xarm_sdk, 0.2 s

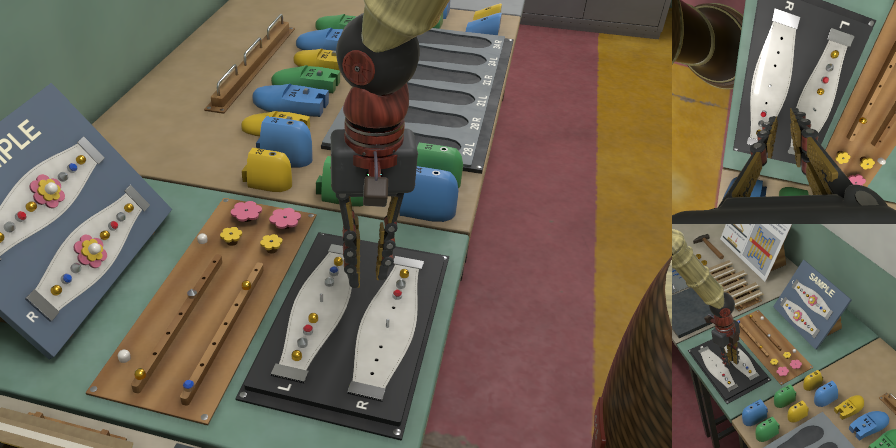R 481 -135 67, 1 0 -100, 96 27 1, 21. Camera 362 523 651, 19 -77 -62, -97 -23 0
arm.set_servo_cartesian([481.4, -135.0, 67.4, 179.5, 0.0, 105.4])
arm.set_gripper_position(137)

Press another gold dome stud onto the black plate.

arm.set_servo_cartesian([526.8, -127.9, 66.8, 179.5, -0.1, 105.1])
